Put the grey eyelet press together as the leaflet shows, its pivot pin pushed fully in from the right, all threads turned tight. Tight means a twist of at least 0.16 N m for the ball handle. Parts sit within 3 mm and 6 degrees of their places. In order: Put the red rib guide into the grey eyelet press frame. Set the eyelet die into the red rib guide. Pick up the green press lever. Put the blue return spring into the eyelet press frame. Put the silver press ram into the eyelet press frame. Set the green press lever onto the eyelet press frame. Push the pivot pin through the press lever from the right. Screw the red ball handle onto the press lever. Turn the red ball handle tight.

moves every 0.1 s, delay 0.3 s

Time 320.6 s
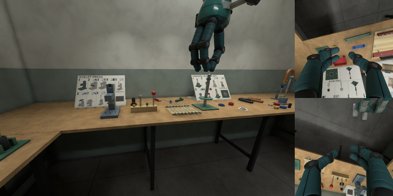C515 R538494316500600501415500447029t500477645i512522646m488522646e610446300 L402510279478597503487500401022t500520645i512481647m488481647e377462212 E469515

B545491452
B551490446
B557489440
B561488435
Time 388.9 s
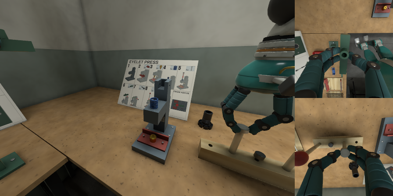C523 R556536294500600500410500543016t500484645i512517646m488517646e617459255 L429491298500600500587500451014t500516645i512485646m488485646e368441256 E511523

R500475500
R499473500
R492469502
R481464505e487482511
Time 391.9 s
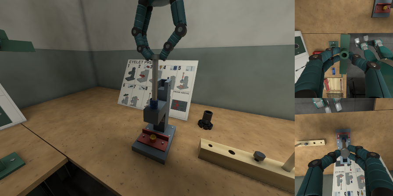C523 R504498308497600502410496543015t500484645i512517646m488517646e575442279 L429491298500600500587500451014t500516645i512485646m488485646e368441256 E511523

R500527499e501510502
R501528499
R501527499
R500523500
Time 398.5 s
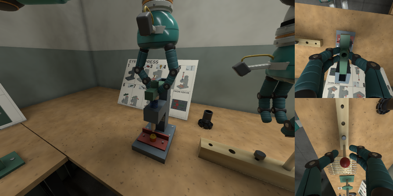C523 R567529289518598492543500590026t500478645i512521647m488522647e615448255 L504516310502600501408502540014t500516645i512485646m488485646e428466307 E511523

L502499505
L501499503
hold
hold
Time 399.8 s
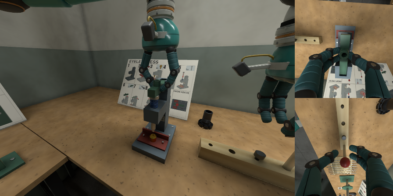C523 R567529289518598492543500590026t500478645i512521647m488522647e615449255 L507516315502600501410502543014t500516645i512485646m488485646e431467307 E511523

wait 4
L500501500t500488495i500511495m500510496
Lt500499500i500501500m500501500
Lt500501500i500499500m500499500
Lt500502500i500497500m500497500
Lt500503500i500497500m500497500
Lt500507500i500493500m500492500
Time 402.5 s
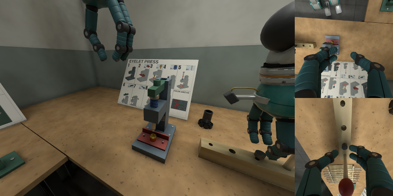C523 R566545289517598492543500590026t500478645i512521647m488522647e615458258 L475496308503600502410502543033t500525645i512476647m488475647e400455297 E511523

L440484486499501501500
L448486488
L461490491
L476494494
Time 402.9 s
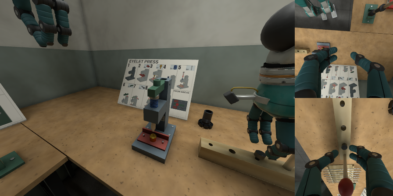C523 R566545289517598492543500590026t500478645i512521647m488522647e615458258 L447488302504600502410502543033t500525645i512476647m488475647e377448276 E511523

L490497498
hold
hold
L500500500
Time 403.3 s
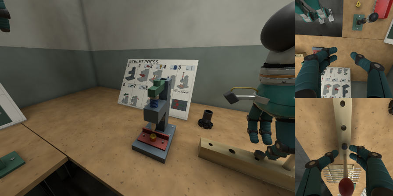C523 R566545289517598492543500590026t500478645i512521647m488522647e615458258 L430484297503600501410502543033t500525645i512476647m488475647e367441256 E511523

hold
hold
hold
hold
hold
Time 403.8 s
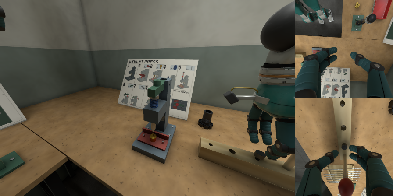C523 R566545289517598492543500590026t500478645i512521647m488522647e614458258 L429484297503600501410502543033t500525645i512476647m488475647e367441255 E511523

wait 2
R499507501
R499514501
R500516500e495506505
R500513499
R500508500
R500504499500501500500
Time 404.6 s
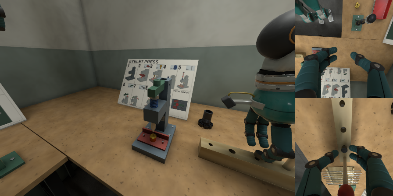C523 R566549289517598492543500590026t500478645i512521647m488522647e614459259 L429484297503600501410502543033t500525645i512476647m488475647e367441255 E511523

R500500500
Rt500504500i500495500m500495500
Rt500505500i500494500
Rt500505500i500494500m500494500
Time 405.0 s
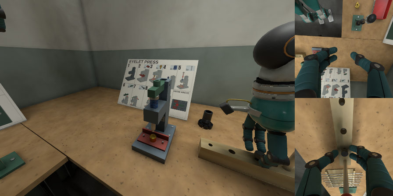C523 R566552289517598492544500590026t500478645i512521647m488522647e613461260 L429484297503600501410502543033t500525645i512476647m488475647e367441255 E511523

Rt500505500i500494500m500494500
Rt500505500i500494500m500494500
Rt500505500i500494499m500494499
Rt500499500i500493499m500499499
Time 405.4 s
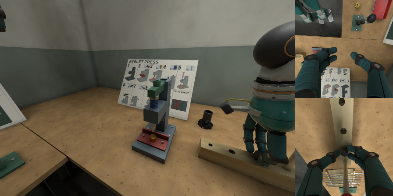C523 R566552289517598492544500590016t500483645i512515647m488516647e613461260 L429484297503600501410502543033t500525645i512476647m488475647e367441255 E511523

Rt500506497i500495498m500495498
Rt500513494i500492496m500490496
hold
Rm500490496
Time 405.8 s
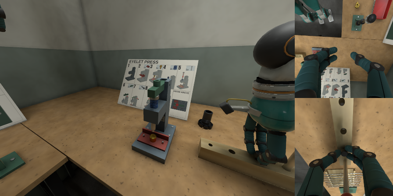C523 R566552289517598492544500590010t500484646i512510647m488513647e613461260 L429484297503600501410502543033t500525645i512476647m488475647e367441255 E511523

hold
Ri500494498
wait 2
R500491500
R500481500
R500475500
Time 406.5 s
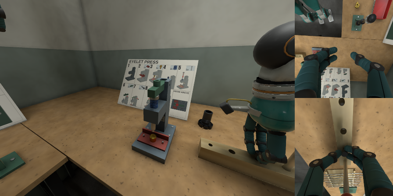C523 R566552289517598492544500590007t500487645i512509646m488513647e613461260 L429484297503600501410502543033t500525645i512476647m488475647e367441255 E511523

R499473501500500501500
R496472504503500507500t500512495m500489496
R491471508507500516500t500513494i500493497m500488495
R484476513513500528500i500492497m500487495
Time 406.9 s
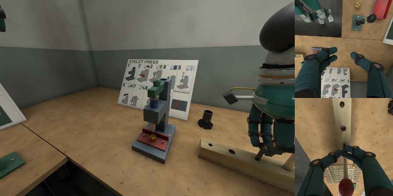C523 R566544289517598492544500590007t500487645i512509646m488513647e614457258 L429484297503600501410502543033t500525645i512476647m488475647e367441255 E511523

R478481518518500538500t500515493i500491496m500486494e530500452
R476483521520499543500t500516493i500490496m500485494e527506452
R475483522520499544500
R479486520518500538500t500515493
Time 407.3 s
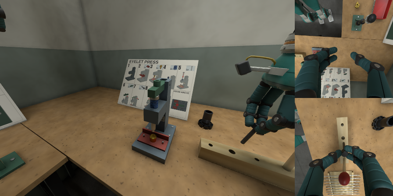C523 R560533294486599506544500590007t500487645i512509646m488513647e622453248 L429484297503600501410502543033t500525645i512476647m488475647e367441255 E511523

R483488518516501532500
R484491516514501528500
R482492516514501528500
R480492517514500528500
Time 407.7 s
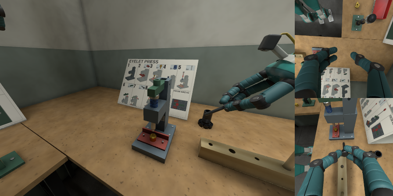C523 R549525303435570530542501591006t500487645i512508646m488513647e630458232 L429483297503600501410502543033t500525645i512476647m488475647e367441255 E511523

R479492517512500526500
R477495515508501518500i500493497m500484493
R478497512505501509500t500513494i500496498m500486494
R486498506t500511495i500497499m500487495
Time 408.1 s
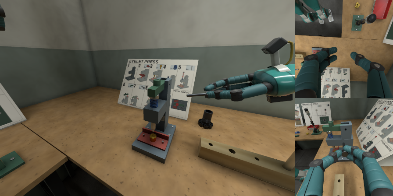C523 R541520310414532540542500591005t500487645i512507646m488513647e631478227 L429484297503600501410502543033t500525645i512476647m488475647e367441255 E511523

R495500501t500510496i500498499m500488495
hold
hold
hold
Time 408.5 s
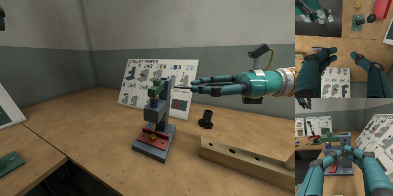C523 R534519314411519542543500590006t500487645i512507646m488513647e627494229 L429484297503600501410502543033t500525645i512476647m488475647e367441255 E511523

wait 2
R498500502501501502500
R496500503501503503500e495514497
R495500503501504503500e495516496
R495499503502504503500e495514496
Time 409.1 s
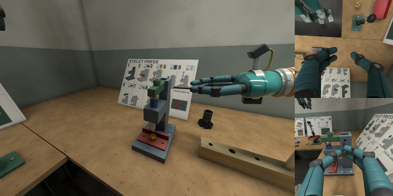C523 R534519314411519542543500590006t500487645i512508646m488513647e627494229 L429484297503600501410502543033t500525645i512476647m488475647e367441255 E511523

R497500502
hold
R500501500
hold
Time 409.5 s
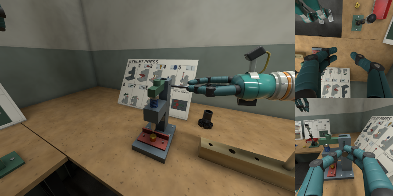C523 R532519316413514547547500588006t500487645i512508646m488513647e625500228 L429484297503600501410502543033t500525645i512476647m488475647e367441255 E511523

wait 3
R499500500
R498500500
R497500501e498504500
R496500502e497506501
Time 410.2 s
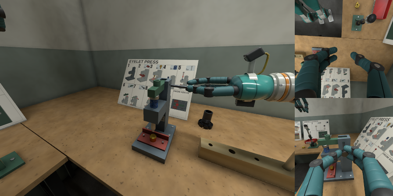C523 R531519316413514547548500588006t500487645i512508646m488513647e625501228 L429484297503600501410502543033t500525645i512476647m488475647e367441255 E511523

R496500502e497505502
R495499502e497504502
R495499502i500499499m500487494e497503503
R496500502e497504503
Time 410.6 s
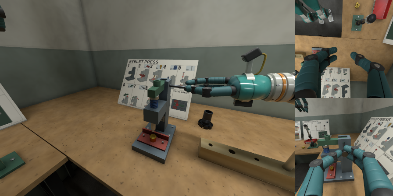C523 R530519316413514547548500588006t500487645i512507646m488513647e624502228 L429484297503600501410502543033t500525645i512476647m488475647e367441255 E511523

R496501502
R495500503
R495500503
R495500502
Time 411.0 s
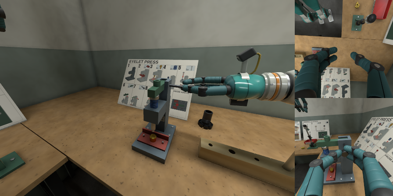C523 R528519317413514547548500588006t500487645i512508645m488513646e623504229 L429484297503600501410502543033t500525645i512476647m488475647e367441255 E511523

R495500502t500512495i500498500m500486494
R495499502
R496500502
R495500502
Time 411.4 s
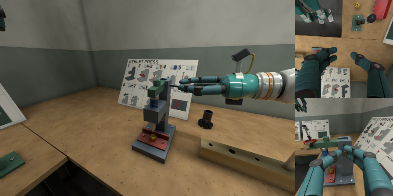C523 R526519318413514547548500588006t500487645i512508645m488513646e622504231 L429484297503600501410502543033t500525645i512476647m488475647e367441255 E511523

R495500502
R495500503
R495500503
R496500502
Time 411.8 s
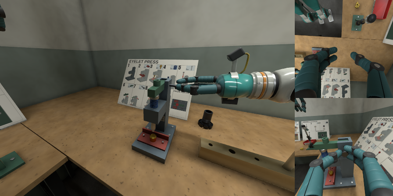C523 R524519319413514547548500588006t500487645i512508646m488513646e621504233 L429484297503600501410502543033t500525645i512476647m488475647e367441255 E511523

R496500502
R495500502
R496500502
hold
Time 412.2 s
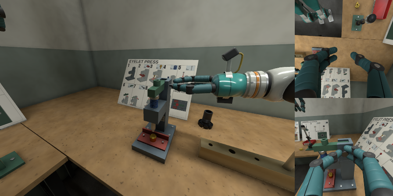C523 R522519320413514547548500588006t500487645i512508646m488513646e620504235 L429484297503600501410502543033t500525645i512476647m488475647e367441255 E511523

hold
Rt500513494i500497499m500485493
hold
Rt500506497i500498499m500492497
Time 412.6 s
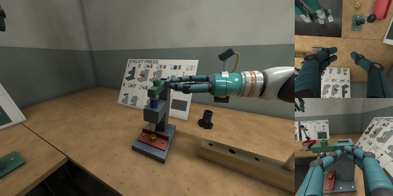C523 R521519321413514547548500588006t500488645i512508646m488513646e619504236 L429484297503600501410502543033t500525645i512476647m488475647e367441255 E511523

Rt500499500i500501500m500499500
Rt500498500i500502500m500501500
Rt500498500i500503500m500503500
Rt500497500i500504500m500503499
Rt500492500i500512500m500508499
Rt500492500i500514500
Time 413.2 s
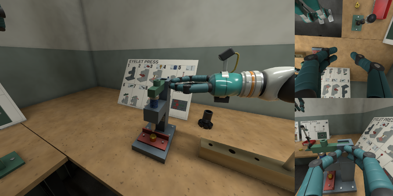C523 R521519321413514547548500588009t500486645i512509646m488515647e619504236 L429484297503600501410502543033t500525645i512476647m488475647e367441255 E511523

Ri500510500m500505500
Ri500504501
hold
R504500498
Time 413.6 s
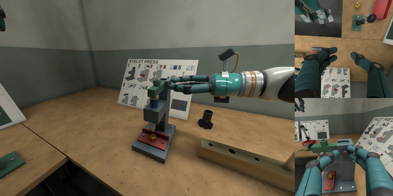C523 R521519321413514547548500588024t500479645i512519646m488521646e619504236 L429484297503600501410502543033t500525645i512476647m488475647e367441255 E511523

R511500495
R516500497
R517500504
R512500511
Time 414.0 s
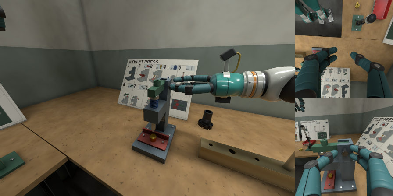C523 R522519320413514547548500588029t500476645i512523647m488523646e620504236 L429484297503600501410502543033t500525645i512476647m488475647e367441255 E511523

R506500513
R501500511
R497500507
R494500504
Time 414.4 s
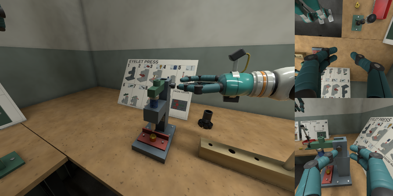C523 R528519323413514547548500588029t500476645i512523647m488523646e620505233 L429484297503600501410502543033t500525645i512476647m488475647e367441255 E511523

R494500503
R495500502
hold
Rt500500501
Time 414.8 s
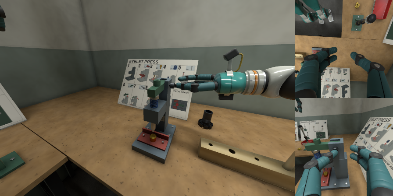C523 R526519325413514547548500588029t500476645i512523647m488523646e619506236 L429484297503600501410502543033t500525645i512476647m488475647e367441255 E511523

Rt500499501
hold
R505500498501500499500
R515500493
R522499488506497493500t500491500i500509500m500509501e513488486
R523498485514492482500t500490500i500510500m500510501e516476491
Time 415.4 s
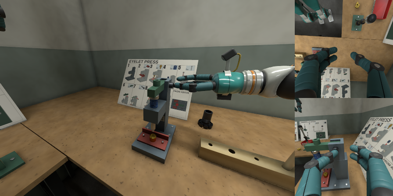C523 R526519326413514547548500588029t500477645i512523647m488523646e618506236 L429484297503600501410502543033t500525645i512476647m488475647e367441255 E511523

R522496485521488473500e517468494
R521497484524485468500e517464495
R521497483526484466500e515462495
R522497482527483466500e513462493
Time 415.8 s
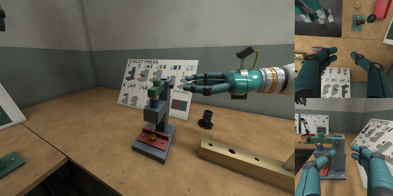C523 R534519321413520544542484589042t500469646i512529647m488529647e623501232 L429484297503600501410502543033t500525645i512476647m488475647e367441255 E511523

R522496482526480467500
R521497482524477467500
R521497483522473469500
R521497483519470470500
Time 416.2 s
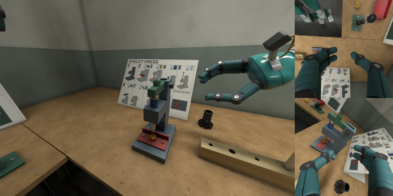C523 R543518313420547538502439579049t500466646i512533647m488532647e630485229 L429484297503600501410502543033t500525645i512476647m488475647e367441255 E511523

R521497483517468471500
R520496483516467471500
R520497482515466472500e500482502
R521497482513464474500e499483503
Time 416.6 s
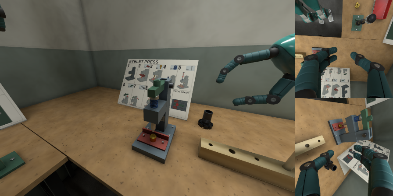C523 R553517305435570529445430545049t500466646i512533647m488532647e632474227 L429484297503600501410502543033t500525645i512476647m488475647e367441255 E511523

R521497483509461476500e498489506
R520498483505459477500e497493509
R519498483503458478500
R519498483501458479500
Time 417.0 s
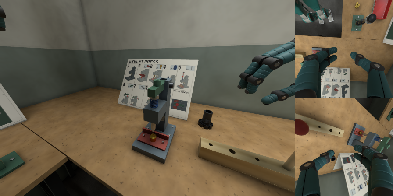C523 R562516298456588519410457492049t500466646i512533647m488532647e632467227 L429484297503600501410502543033t500525645i512476647m488475647e367441255 E511523

R519501483500459480500
R518504485500462482500
R513510488500471486500
R507519493500485492500
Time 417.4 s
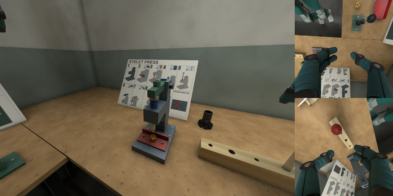C523 R572516290480598505424488437049t500466646i512533647m488532647e631465230 L429484297503600501410502543033t500525645i512476647m488475647e367441255 E511523

R502519497499494497500
hold
R500502501
hold
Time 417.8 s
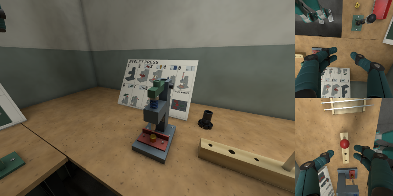C523 R578520284500600501455500411049t500466646i512533647m488532647e631466232 L429484297503600501410502543033t500525645i512476647m488475647e367441255 E511523

hold
hold
R501506500
R502513500501500501500
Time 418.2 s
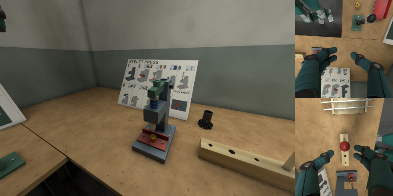C523 R578523284501600500457500410049t500466646i512533647m488532647e630467232 L429484297503600501410502543033t500525645i512476647m488475647e367441255 E511523

R502515499
R501514499
R501513500
R500511501
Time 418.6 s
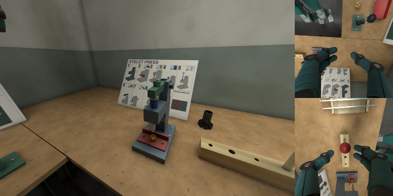C523 R578526284500600500456500410049t500466646i512533647m488532647e631468231 L429484297503600501410502543033t500525645i512476647m488475647e367441255 E511523

R500506500
hold
hold
R500500500t500504500i500495500m500495500
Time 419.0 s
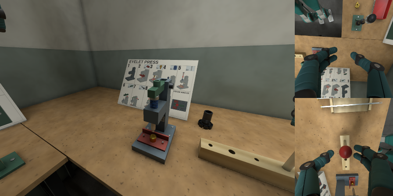C523 R579531284500600501457500410049t500466646i512533647m488532647e631470231 L429484297503600501410502543033t500525645i512476647m488475647e367441255 E511523

Rt500505500m500494500
Rt500505500i500495500m500494500
Rt500505500i500494500m500494500
Rt500505500i500494500m500494500
Rt500505500i500494500m500494500
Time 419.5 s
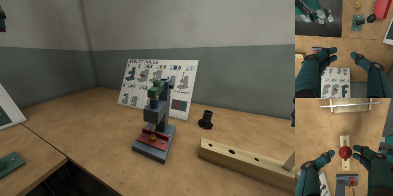C523 R579532284500600501457500410043t500469646i512530647m488529647e631470231 L429484297503600501410502543033t500525645i512476647m488475647e367441255 E511523

Rt500505500i500494500m500494500
Rt500505500i500494500m500494500
Rt500501500i500499500m500498500
Rt500510496i500493497m500493497
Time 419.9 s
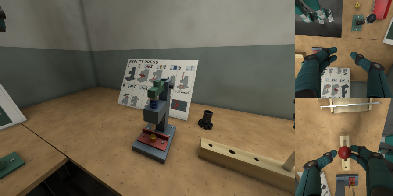C523 R579532284500600501456500410031t500475646i512523647m488522647e631470231 L429484297503600501410502543033t500525645i512476647m488475647e367441255 E511523

Rt500519493i500487495m500486495
Rt500525489i500482493m500481492
Rt500523490
Rt500523490i500481493m500481492
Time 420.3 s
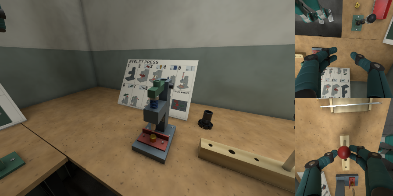C523 R579532284500600501457500410026t500477645i512520647m488519647e631470231 L429484297503600501410502543033t500525645i512476647m488475647e367441255 E511523

Rm500481493
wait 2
R500491500
R500481500
R500476500
R498474501
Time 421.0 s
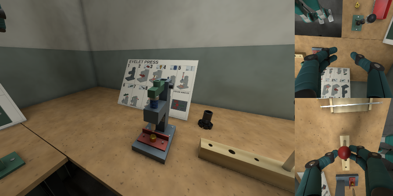C523 R579532284500600501457500410024t500479645i512520646m488519646e631470231 L429484297503600501410502543033t500525645i512476647m488475647e367441255 E511523

R492469504
R483465508e492490520
R468465513e484494536
R455466518e474497550
